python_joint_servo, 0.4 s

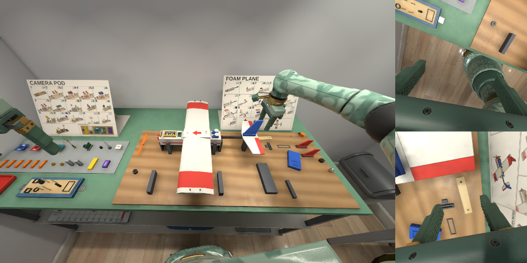R joints 90 49 -90 66 118 -98 -37, 574 -397 130, 1 1 -100, 100 -9 1, 60. L joints 138 74 -109 122 154 -126 93, 365 341 330, 0 0 -100, 0 -100 0, 110. Torso joints 329. Base. Head -8 46. Camera 149 -11 565, 69 -10 -72, -14 -99 0
right.servo_j([1.566, 0.853, -1.577, 1.157, 2.063, -1.714, -0.648])
right.gripper.move(0.060)
left.servo_j([2.409, 1.292, -1.909, 2.135, 2.690, -2.192, 1.620])
left.gripper.move(0.110)
torso.move(0.329)
base.move(0.000, 0.000, 0.000)
head.move(-0.138, 0.805)

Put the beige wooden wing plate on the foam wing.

right.servo_j([1.437, 0.811, -1.565, 1.023, 1.970, -1.551, -0.803])
left.servo_j([2.412, 1.292, -1.909, 2.135, 2.695, -2.196, 1.622])
torso.move(0.327)
